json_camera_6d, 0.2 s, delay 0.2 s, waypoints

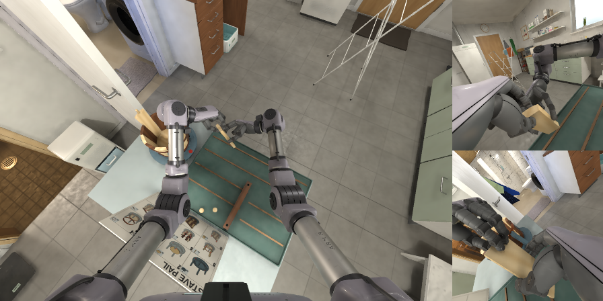R 5 -66 755, -78 62 9, -43 -63 64, 47, tips 15 15 124, 23 77 125, 5 77 126, -12 43 56, -28 40 51. L -28 -96 701, 42 48 77, -79 62 5, 9, tips 15 -34 124, 21 -59 126, 5 -59 125, -11 -40 59, -27 -38 54. Base. Head 0 69. Camera 856, 0 -36 -93
{"right": {"position": [0.005, -0.066, 0.755], "rotation": [-0.456, -0.458, -0.763, -0.433, -0.635, 0.640], "gripper": 0.047, "thumb": [0.015, 0.015, 0.124], "index": [0.023, 0.077, 0.125], "middle": [0.005, 0.077, 0.126], "ring": [-0.012, 0.043, 0.056], "little": [-0.028, 0.040, 0.051]}, "left": {"position": [-0.028, -0.096, 0.701], "rotation": [0.453, 0.624, -0.637, -0.785, 0.617, 0.046], "gripper": 0.009, "thumb": [0.015, -0.034, 0.124], "index": [0.021, -0.059, 0.126], "middle": [0.005, -0.059, 0.125], "ring": [-0.011, -0.040, 0.059], "little": [-0.027, -0.038, 0.054]}, "base": [0.000, 0.000, 0.000], "head": [0.001, 1.200]}

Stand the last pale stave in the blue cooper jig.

{"right": {"position": [0.024, -0.080, 0.753], "rotation": [-0.458, -0.458, -0.762, -0.439, -0.629, 0.642], "gripper": 0.065, "thumb": [0.015, 0.007, 0.124], "index": [0.024, 0.086, 0.125], "middle": [0.005, 0.087, 0.126], "ring": [-0.012, 0.042, 0.061], "little": [-0.028, 0.039, 0.055]}, "left": {"position": [-0.030, -0.098, 0.700], "rotation": [0.452, 0.623, -0.638, -0.784, 0.618, 0.048], "gripper": 0.000, "thumb": [0.017, -0.050, 0.118], "index": [0.020, -0.048, 0.122], "middle": [0.005, -0.053, 0.122], "ring": [-0.012, -0.042, 0.056], "little": [-0.027, -0.040, 0.051]}, "base": [0.000, 0.000, 0.001], "head": [0.002, 1.200]}
